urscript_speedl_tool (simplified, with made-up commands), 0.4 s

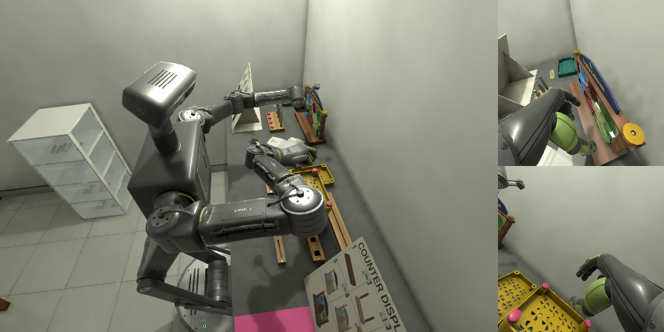R 154 641 665, 50 84 18, 79 -53 29, 39, tips 15 20 124, 23 74 125, 7 74 125, -10 40 66, -21 39 59. L 262 757 1170, 45 89 1, 11 -5 -99, 52, tips 15 -1 124, 15 -93 125, 6 -43 74, -10 -41 65, -22 -39 59. Base. Camera 925, -6 69 72, 100 8 0

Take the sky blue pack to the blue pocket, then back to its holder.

right: speedl(in_tool([-0.003, -0.004, -0.006, 0.00, 0.00, 0.00]), a=5)
right: rq_move(150)
right: set_thumb([0.000, 0.000, 0.000])
right: set_index([0.000, 0.000, 0.000])
right: set_middle([0.000, 0.000, 0.000])
right: set_ring([0.000, 0.000, 0.000])
right: set_little([0.000, 0.000, 0.000])
left: speedl(in_tool([-0.002, 0.004, -0.007, 0.00, 0.00, 0.00]), a=5)
left: rq_move(118)
left: set_thumb([0.000, 0.000, 0.000])
left: set_index([0.000, 0.000, 0.000])
left: set_middle([0.000, 0.000, 0.000])
left: set_ring([0.000, 0.000, 0.003])
left: set_little([0.000, 0.000, 0.000])
set_base([-0.129, -0.103, 0.009])
